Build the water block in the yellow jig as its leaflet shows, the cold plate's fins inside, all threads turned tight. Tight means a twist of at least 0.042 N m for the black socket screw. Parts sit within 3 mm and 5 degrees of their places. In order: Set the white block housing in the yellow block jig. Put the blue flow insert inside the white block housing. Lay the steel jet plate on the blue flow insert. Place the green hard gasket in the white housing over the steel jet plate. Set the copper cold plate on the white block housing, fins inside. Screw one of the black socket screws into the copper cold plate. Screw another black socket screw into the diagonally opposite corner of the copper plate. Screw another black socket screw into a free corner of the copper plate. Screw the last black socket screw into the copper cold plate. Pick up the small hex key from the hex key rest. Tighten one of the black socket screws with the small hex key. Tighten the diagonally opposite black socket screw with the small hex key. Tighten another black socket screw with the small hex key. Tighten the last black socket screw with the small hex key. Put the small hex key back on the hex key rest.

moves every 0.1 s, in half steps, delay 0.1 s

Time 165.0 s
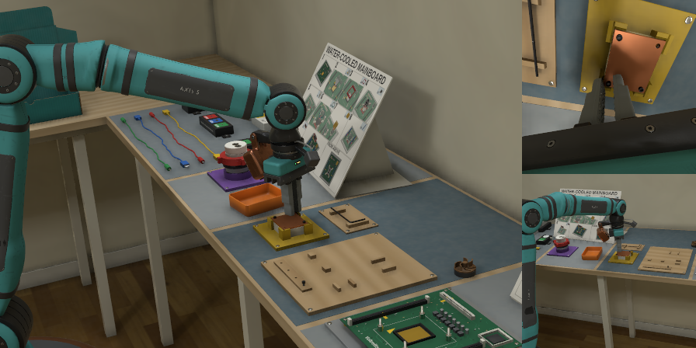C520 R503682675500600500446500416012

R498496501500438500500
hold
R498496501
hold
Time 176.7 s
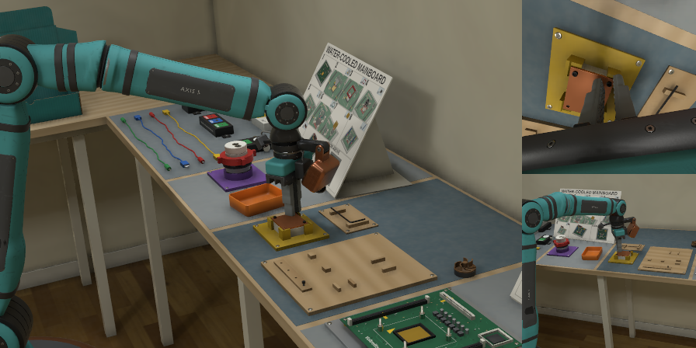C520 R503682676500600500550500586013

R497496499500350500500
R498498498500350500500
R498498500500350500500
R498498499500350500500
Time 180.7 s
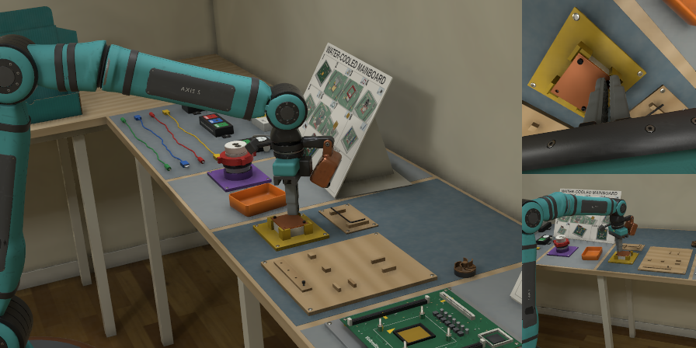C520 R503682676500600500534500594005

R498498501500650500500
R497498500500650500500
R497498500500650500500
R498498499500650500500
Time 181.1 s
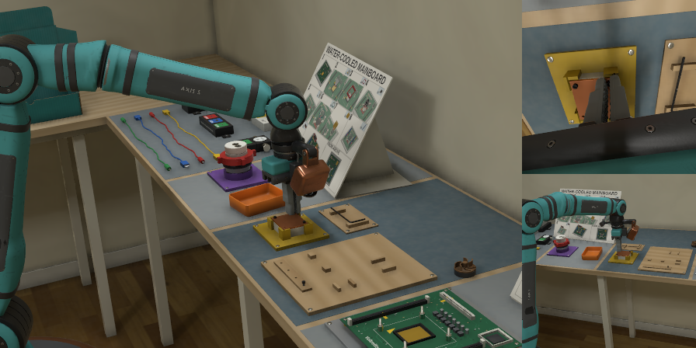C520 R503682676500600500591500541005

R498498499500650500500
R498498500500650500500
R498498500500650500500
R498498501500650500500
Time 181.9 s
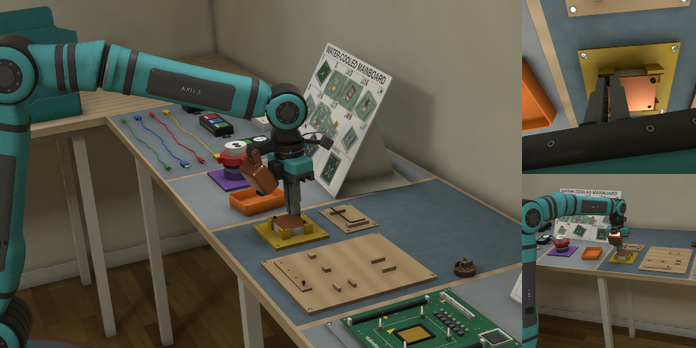C520 R503682676500600500544500410005

R497498501500522500508
hold
hold
R496496499
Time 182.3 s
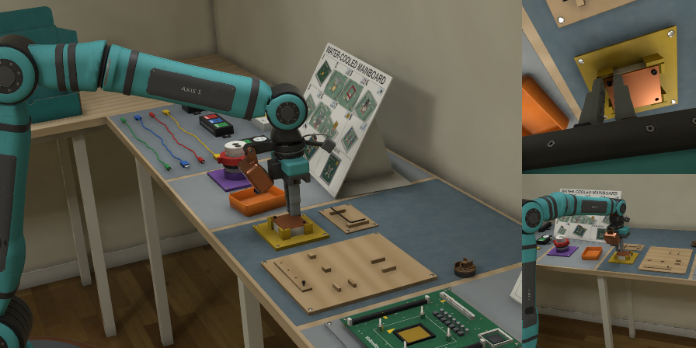C520 R503682676500600500530500405013

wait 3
R499494497
R499482485
R500470468500496500500
R499470449500476500500
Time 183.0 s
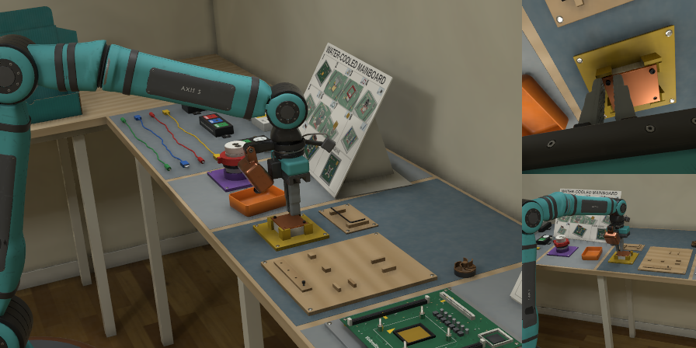C520 R503680674500600500531500405013

R499480439500452500500
R500490434500418500500
R498496434500392500500
R499496433501374498500
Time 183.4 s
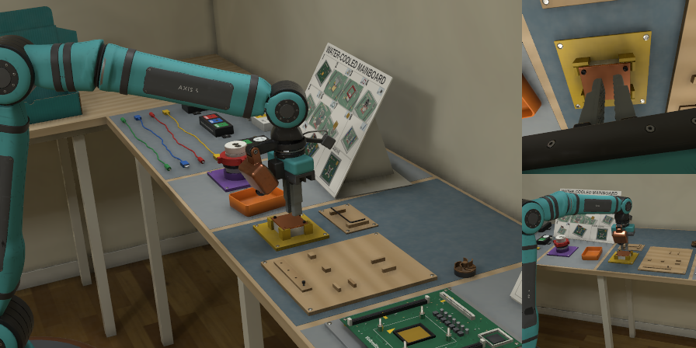C520 R503678664500600500561500421013

R499498433501366498500
R499498433500362500500
R499498434499362498500
R499496436497362499500
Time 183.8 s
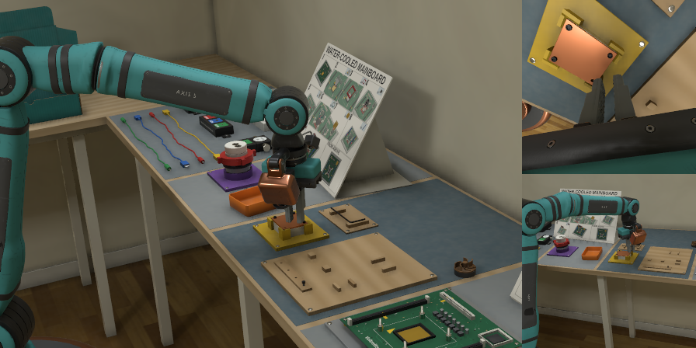C520 R503678655500600501596500473013

R498496435500362498500
R498496434500362500500
R498498435500362500500
R500498435498362499500
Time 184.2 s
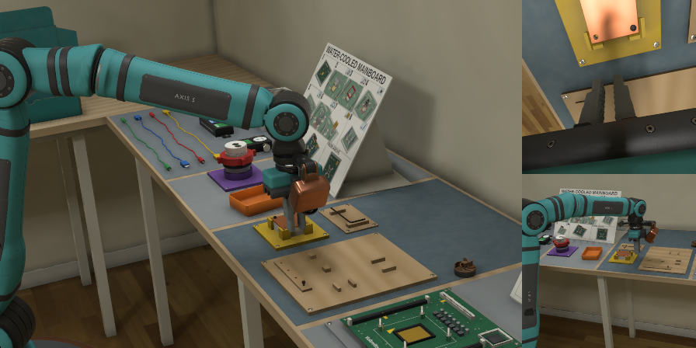C520 R504678645500600500589500545013

R498498435498362499500
R499496434499362499500
R498496434500360500500
R500496431500358500500
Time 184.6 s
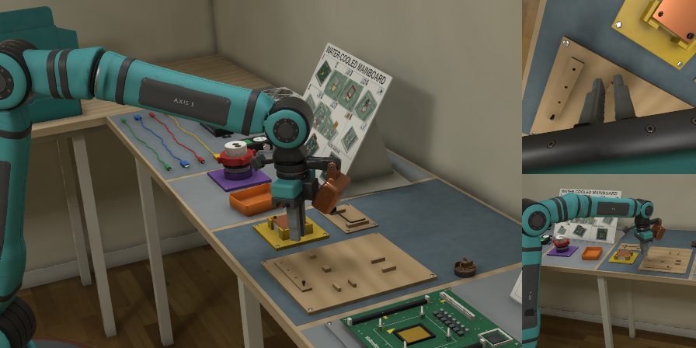C520 R504678635500600500535500594013

R500498432500356500500
R499498432500356500500
R498498431500356500500
R499496432500356500500
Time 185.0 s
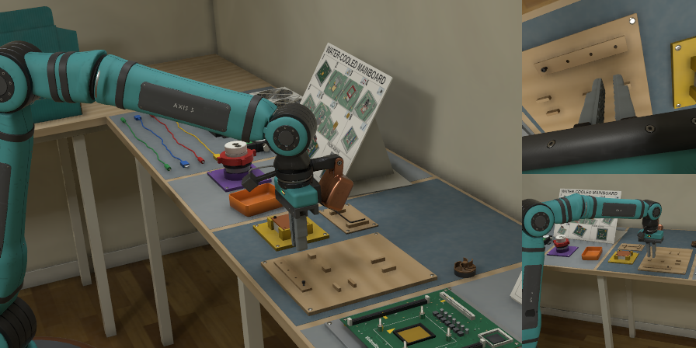C520 R504678625500600500460500592013

R500496431500356500500
R500498432500356500500
R499498432500356500500
R499498433500356500500
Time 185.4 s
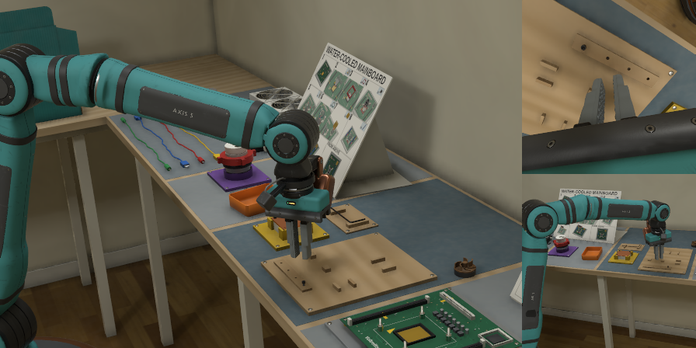C520 R504678614500600500407500537013

R499500440500354500500
R498506454500352500500
R497514468500358500500
R498520479500378500500
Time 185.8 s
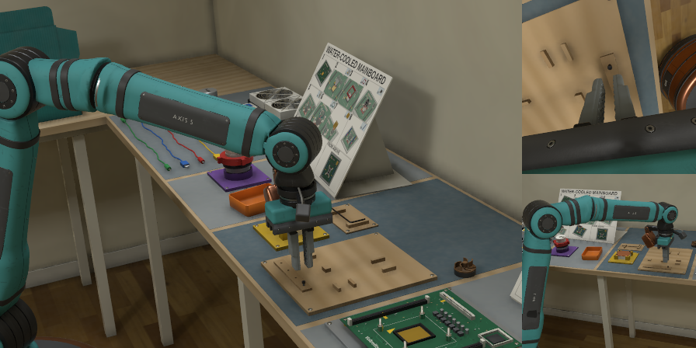C520 R505679605500600500408500461013

R499520486498408499500
R499514492498446499500
hold
R497500497500492500500
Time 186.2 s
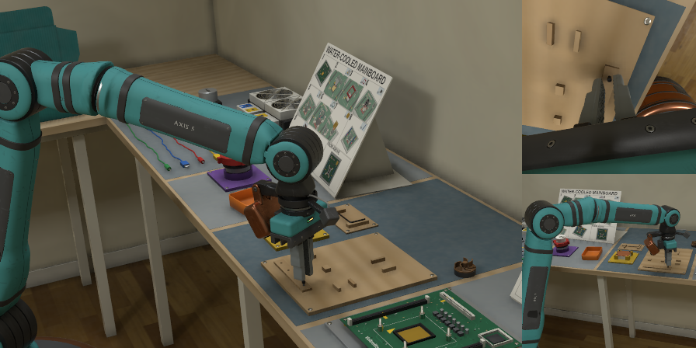C520 R505682603500600500437500422013

hold
hold
R498504501
R497510502
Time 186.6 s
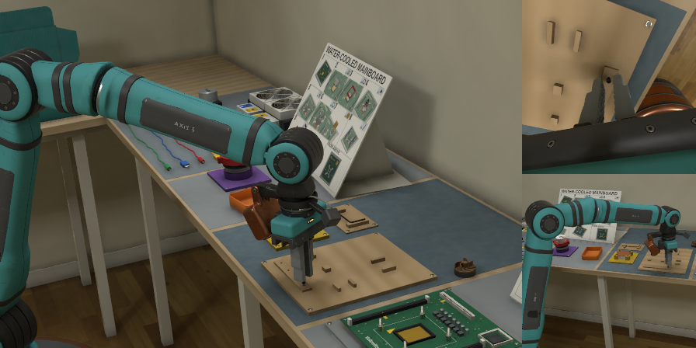C520 R505682602500600500439500421013

R497514502
R497514502
R497508500
hold
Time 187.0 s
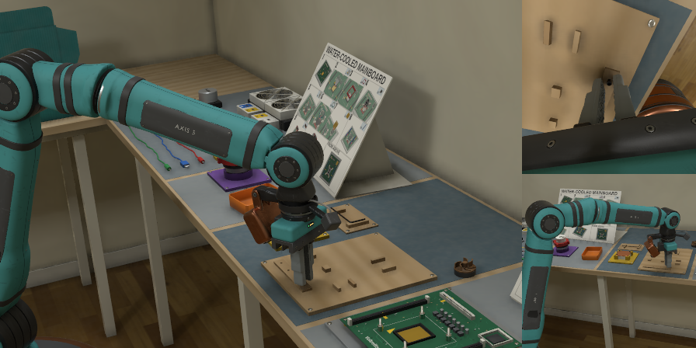C520 R505685603500600500439500421013

hold
hold
R497496500500500500487
hold
hold
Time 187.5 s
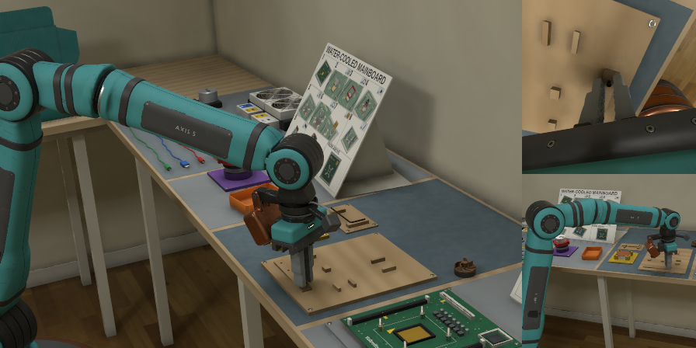C520 R505685603500600500439500421005

hold
R498498501
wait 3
R497478500500496500500
R495458504500492500500
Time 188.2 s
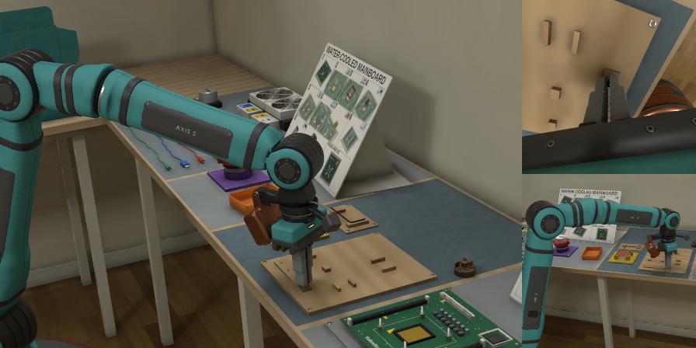C520 R505685603500600500439500421005

R494442525500488500500
R491442554500484500500
R486458594500480500500
R485474625500478500500
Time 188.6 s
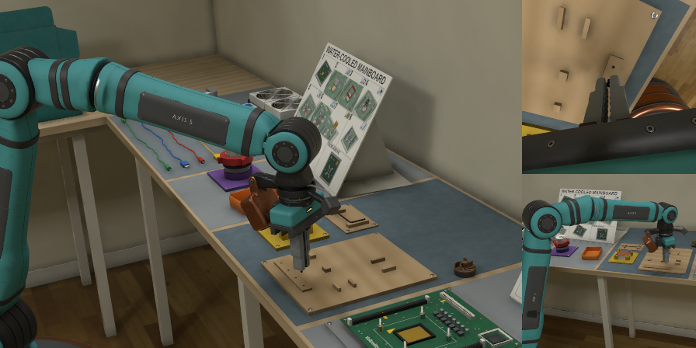C520 R504677609500600500445500416005

R482488644502478499500
R480494651502478499500
R479496653502478499500
R477498653502478499500
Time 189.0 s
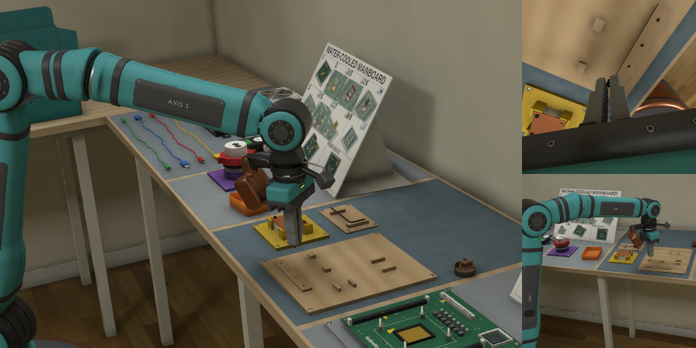C520 R502676629500600500454500411005

R479498651500478500500
R479500642500480500500
R486510610502482499500
R490520573502486499500
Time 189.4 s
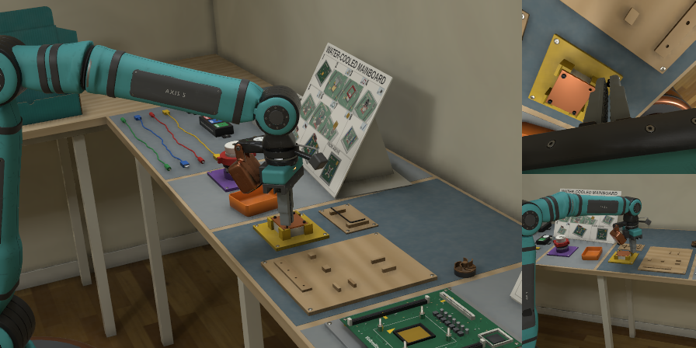C520 R499676652500600499465499406005

R494520536
hold
hold
hold
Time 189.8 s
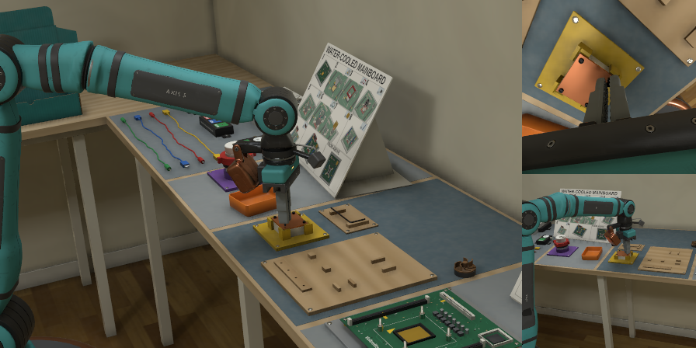C520 R498679659500600500469500405005

hold
R496498499
R496500499
hold
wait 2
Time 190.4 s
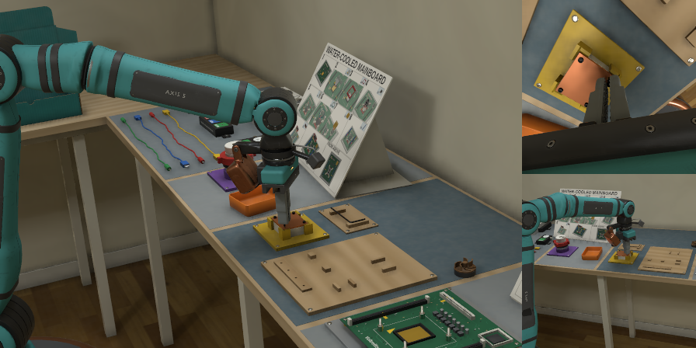C520 R498679659500600500469500405005

hold
R498502501
R498506501
R498510501
R497510499
R497508499
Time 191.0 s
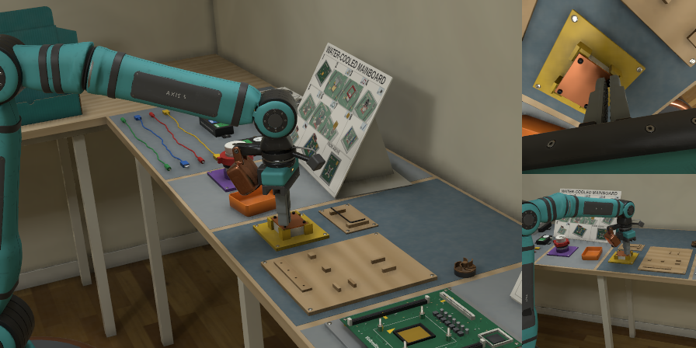C520 R498680659500600500469500405005

hold
hold
hold
R498498501500524500500
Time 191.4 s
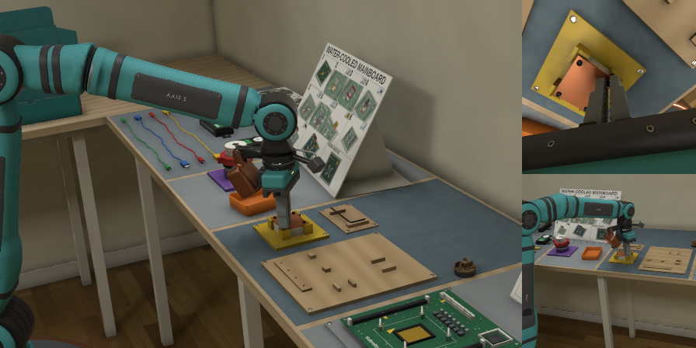C520 R498681659500600500469500405005

R498498501500552500500
R498498501500590500500
R497498499500618500500
R497498499500638500500
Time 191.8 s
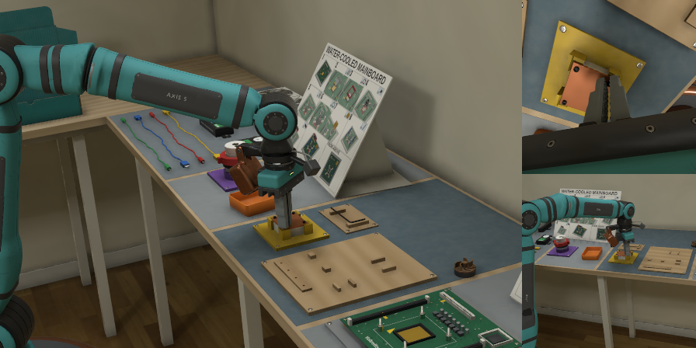C520 R498681659500600500444500417005

R497498500500646500500
R497498500500648500500
R496498500501648498500
R496498499501650498500
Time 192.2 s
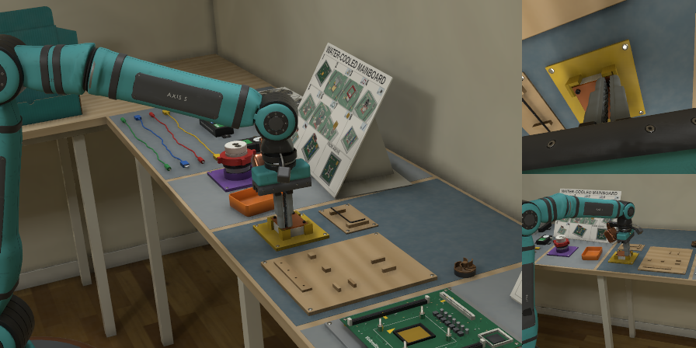C520 R498681659500600500402500480005

R496498500500650498500
R496498500500650500500
R496498499500650500500
R496498500500648500500
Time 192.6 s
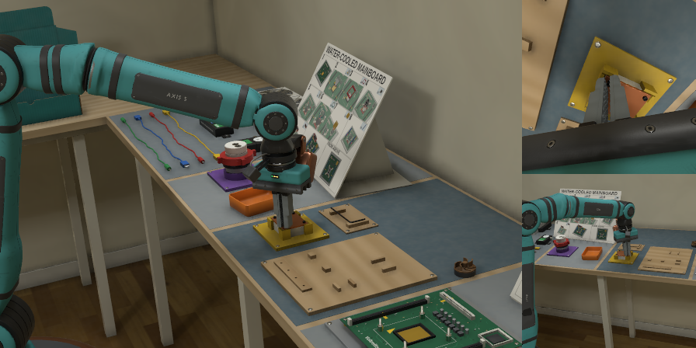C520 R498681659500600500418500557005

R496498501500650500500
R497498500500648500500
R497498501500650500500
R496498501500650500500
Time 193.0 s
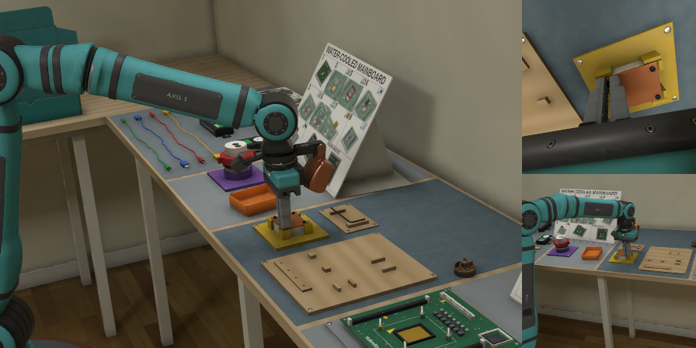C520 R498681659500600500484500599005

R496498502500650500500
R496498501500650500500
R496498501500648500500
R497498502500648500500
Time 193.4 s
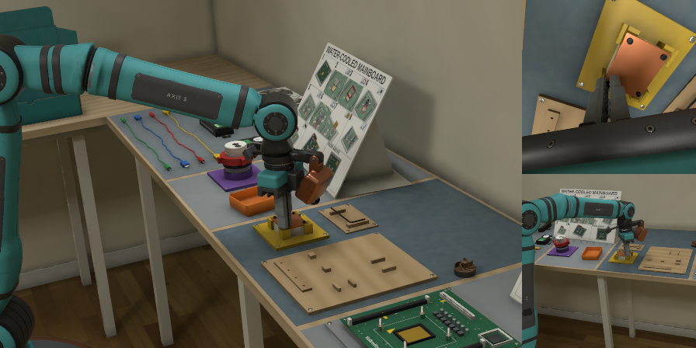C520 R498682659500600500561500580005

R499498501500648500500
R497498500500650500500
R497498501500650500500
R498498502500650500500
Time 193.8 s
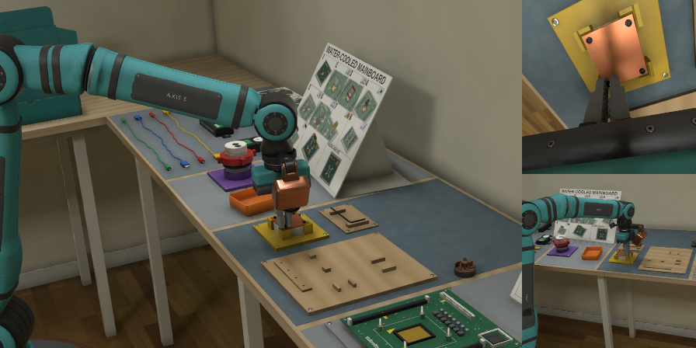C520 R498682659500600500599500512005

R498498500500650500500
R498498500500650500500
R498498501500650500500
R498498501500636500500
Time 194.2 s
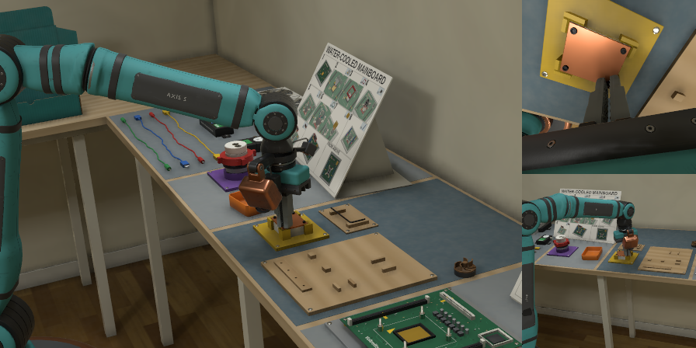C520 R498682659500600499570499429005

R497498500503616500500
R497498501503568499500
R497498501502510501510
R496498501500446500508
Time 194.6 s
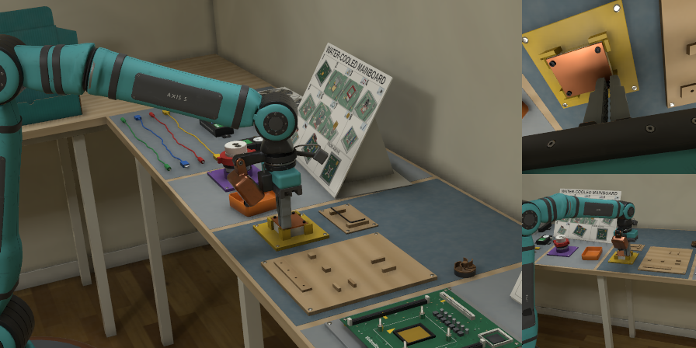C520 R498682659500600500530500405005

R496498499500398500500
R496498499500370500500
R498496499500356500500
R497498500500352500500
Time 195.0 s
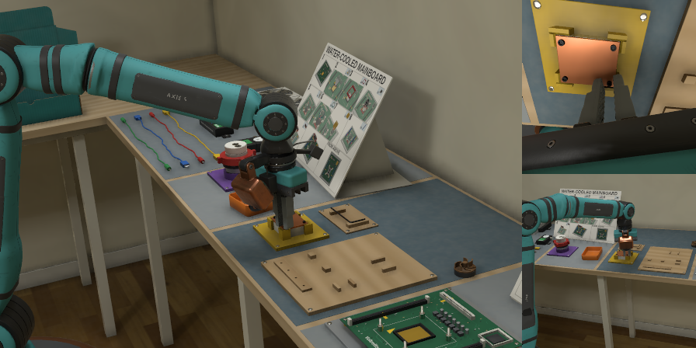C520 R498682659500600500572500431013

R498498501500350500500
R497498499500350500500
R498498499500350500500
R498498500500352500500
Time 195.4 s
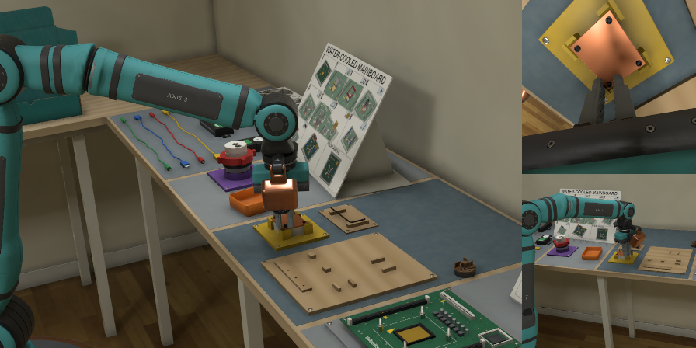C520 R498682659500600500599501514013

R498496500500352498500
R498496499501352498500
R498496499501350498500
R497496500500350500500
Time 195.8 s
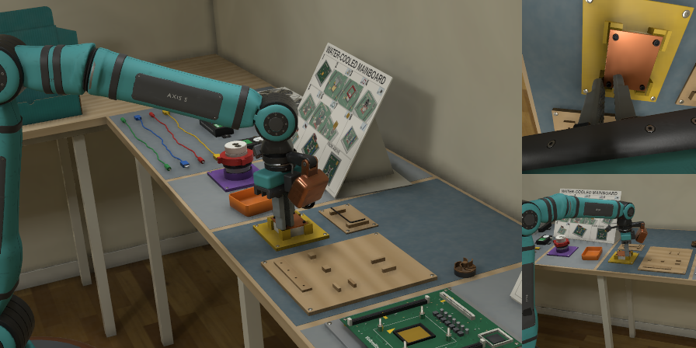C520 R498682659500600500567500574013

R497498500500350500500
R497498499500350500500
R498498499500350500500
R498496500500350500500
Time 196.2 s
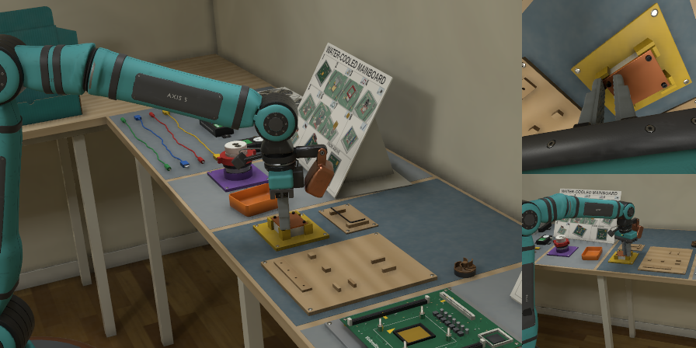C520 R498682659500600500492500600013

R498496500500352500500
R497496501500352500500
R497498501500352500500
R497498500500350500500
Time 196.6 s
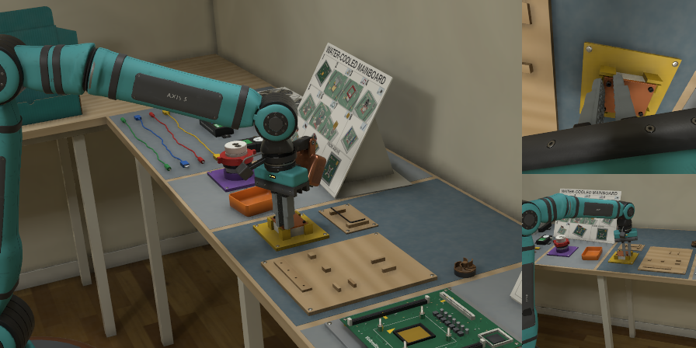C520 R498682659500600500417500556013

R497498499500350500500
R497496499501350502500
R498496498500350502500
R498496500500350500500
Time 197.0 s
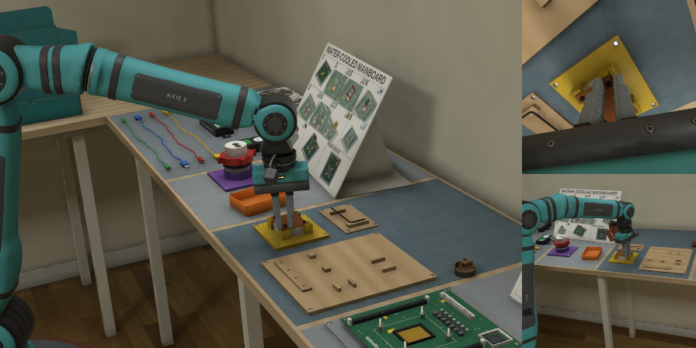C520 R498682659500600500402500479013

R498498500500350500500
R498498499500356500500
R498498499500376500500
R497498500500402500500
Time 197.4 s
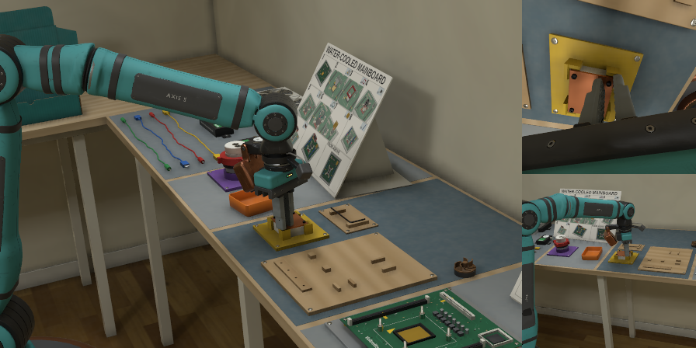C520 R498682659500600500439500421013

R497496499500440500500
R496496500500468500500
hold
R498498501
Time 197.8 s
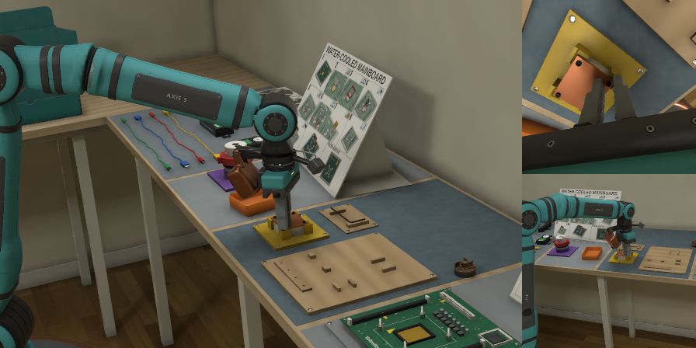C520 R498682659500600500469500405013

hold
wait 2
R497496499500526500487
R497496499500554500500
R499496498500592500500
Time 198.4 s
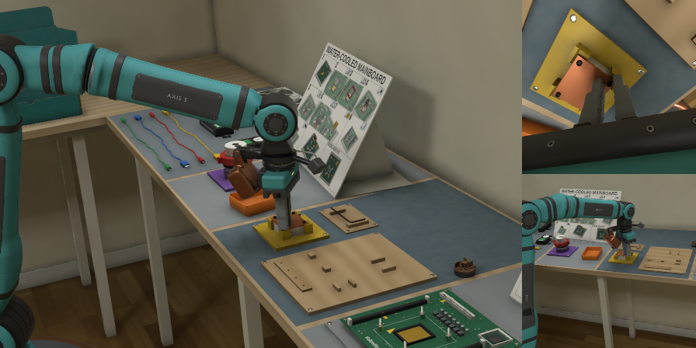C520 R498682659500600500469500405007

R498496501500620500500
R498496501500638500500
R497496500500646500500
R498496499500648500500
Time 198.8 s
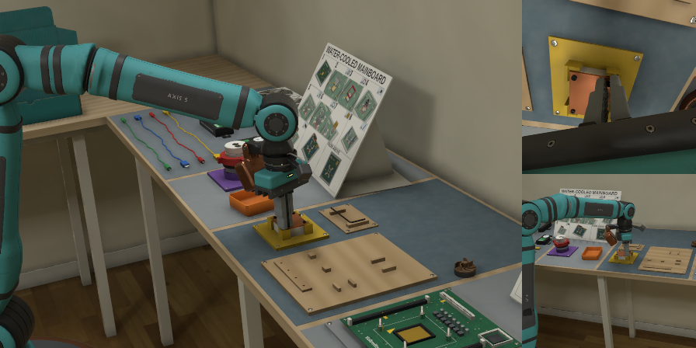C520 R498682659500600500423500436005

R498496499500648500500
R498496499500650500500
R498496500500650498500
R496496500500650498500
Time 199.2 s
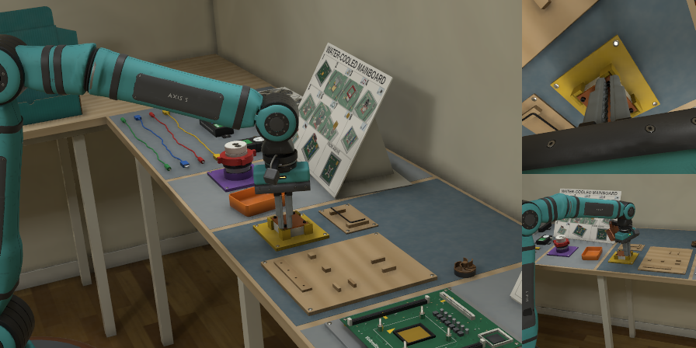C520 R498682659499600500401499511005

R496496501499650498500
R497496499500648500500
R497496500500648500500
R497496500500648500500
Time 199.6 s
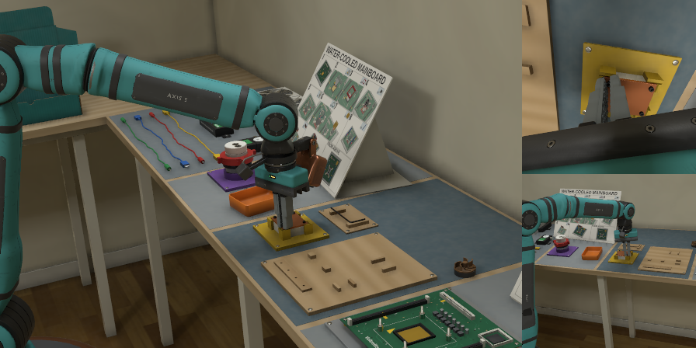C520 R498682659500600500439500579005

R497496501500650500500
R498496499500650500500
R498496500500650500500
R498496500500650500500
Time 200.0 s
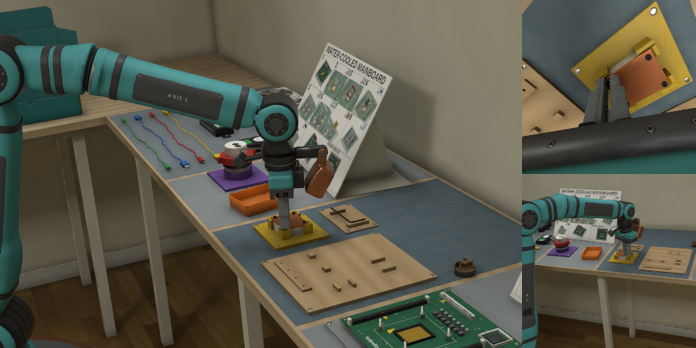C520 R498682659500600500515500599005

R498496501500650500500
R497496499500650500500
R497496500500650500500
R497496500500648500500
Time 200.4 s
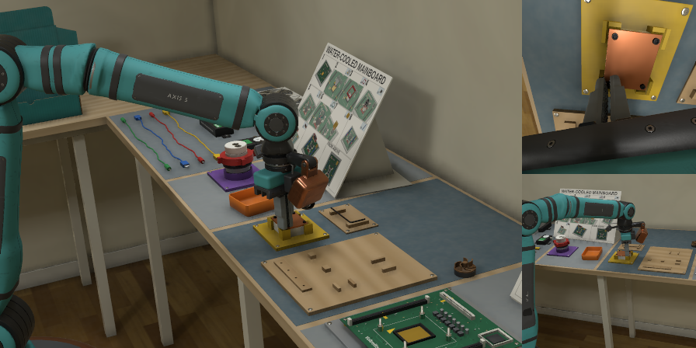C520 R498682659500600500582500558005

R497496501500648500500
R498496502500648500500
R498496500500650500500
R498496500500650500500
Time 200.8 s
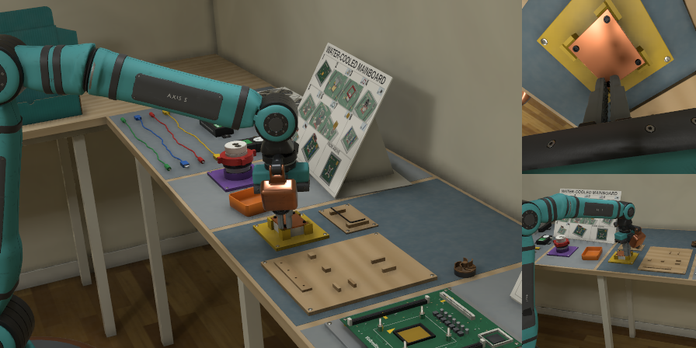C520 R498682659500600500596500472005

R498496501500650500500
R497496499500638500500
R497496500501616499500
R497496501501568498500
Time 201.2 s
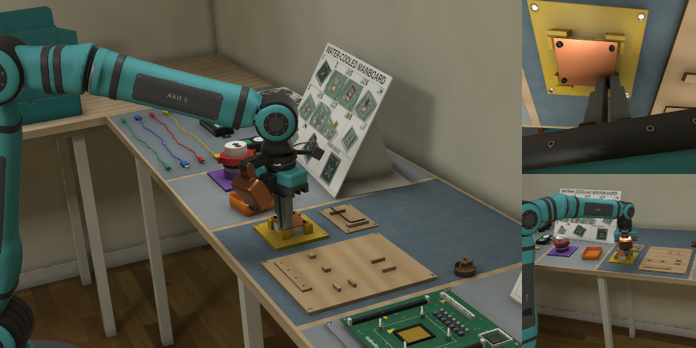C520 R498682659500600499555499417005

R498496499503508499510
R498496499502448501507
R498496499500400500500
R498498499500370500500
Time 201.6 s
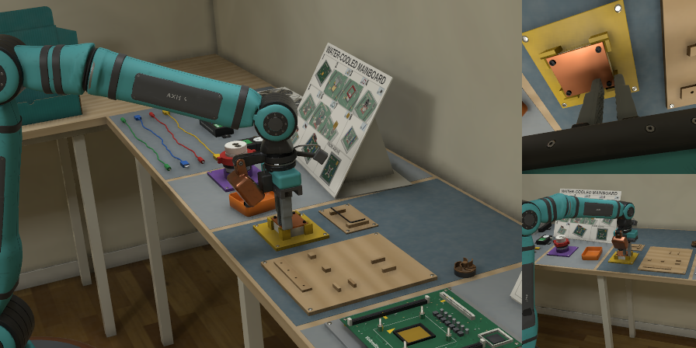C520 R498682659500600500543500410015

R497496501500356500500
R497496500500352500500
R497496500500350500500
R497498499500350500500
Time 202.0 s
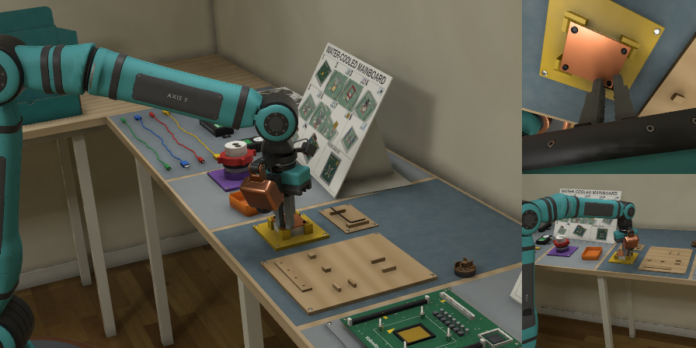C520 R498682659500600500593500464012

R498498501500350500500
R498498500500350498500
R498496500500350498500
R496496499501350498500
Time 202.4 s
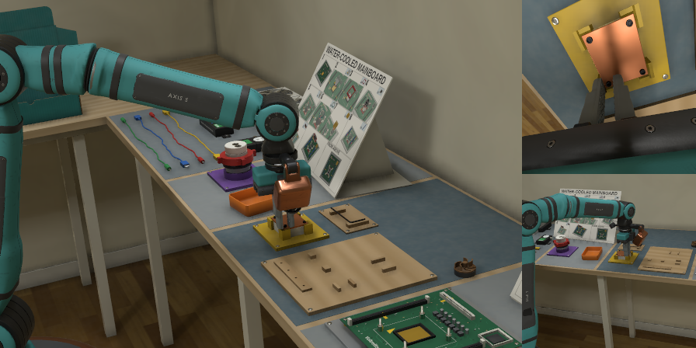C520 R498682659499600500594501533012

R496496500500352500500
R497498500500352500500
R497498500500352500500
R497498499500350500500
